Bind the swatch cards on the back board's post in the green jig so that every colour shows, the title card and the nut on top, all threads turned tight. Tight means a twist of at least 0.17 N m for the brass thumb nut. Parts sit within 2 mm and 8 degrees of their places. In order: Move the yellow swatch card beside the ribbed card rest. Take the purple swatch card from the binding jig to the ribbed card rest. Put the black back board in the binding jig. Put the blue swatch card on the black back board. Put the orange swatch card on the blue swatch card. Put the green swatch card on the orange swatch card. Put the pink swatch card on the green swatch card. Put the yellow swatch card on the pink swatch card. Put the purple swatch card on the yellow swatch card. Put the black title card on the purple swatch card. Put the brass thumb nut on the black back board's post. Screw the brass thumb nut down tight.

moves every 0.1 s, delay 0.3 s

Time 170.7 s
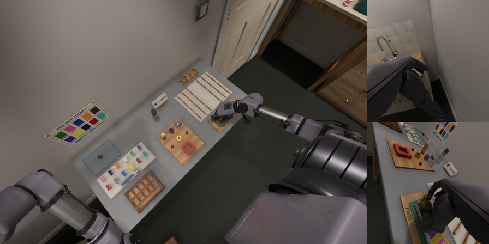C569 R551710341501600501400501504018t515523608i523569610m505543574r489540566l473538559e617620286 L368635230462591518561510579096t515512623i526395624m505394625r484394622l460398603e456641204

R500501500499501500500t500502500i500497500
R501503500499502500500t500504500i499495500
R500502500500503500500t500504500
R500501500500504500500t500503500i499495500
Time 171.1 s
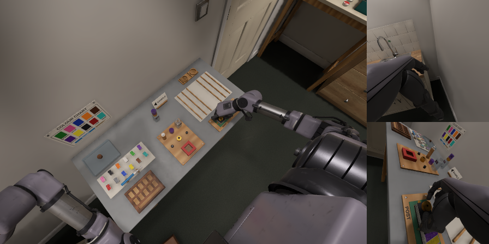C569 R551710341500600501400500497018t515523608i523569610m505543574r489540566l473538559e616620288 L368635230462591518561510579096t515512623i526395624m505394625r484394622l460398603e456641204

R500500500500504500500t500502500i499495500
R500500500500505500500t500502500i500500499
R501500500500510500500t500500499i500498498
R501501500500516500500t501505498i500493497m500500498r500500498l500500498
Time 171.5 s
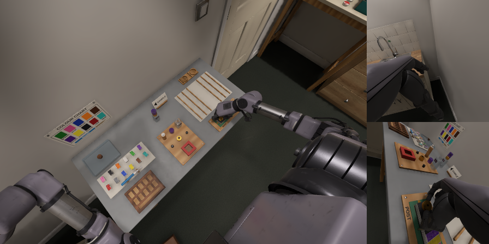C569 R551710341500600500400500501012t515527608i522564610m505543574r489540566l473538559e616621287 L367635230462591518561510579096t515512623i526395624m505394625r484394622l460398603e456641204

R502501500500527500500t501509496i499489495m500500497r500500497
R502501500500537500500i499489495m500500497r500500497l500500497
R502500500500543500500t502511496i499489495m500500497r500500497
R501500499501544500500m500500497r500500497l500500498
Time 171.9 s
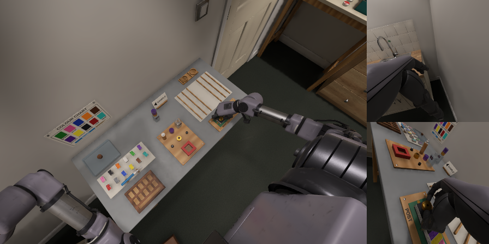C569 R551711341500600500401500515010t515528608i522563609m505543573r489540565l473538559e617621284 L367635230462591518561510579096t515512623i526395624m505394625r484394622l460398603e456641204

R501500499501546500500m500500497r500500497l500500498
R501501499501549500500m500500497r500501497l500500498
R501501499501551499500m500500497r500501497l500501498
R501500499501553499500
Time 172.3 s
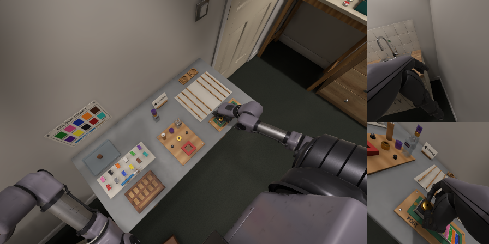C569 R552710341500600499419501559008t514529608i522561609m505543570r489540562l473538556e617626270 L367635230462591518561510579096t515512623i526395624m505394625r484394622l460398603e456641204

R501500499501554499500m500500497r500501498l500501498
R500500499501553499500
R500500499500553499500
R500500499500552499500t504511496m500502499r500501499l500501499
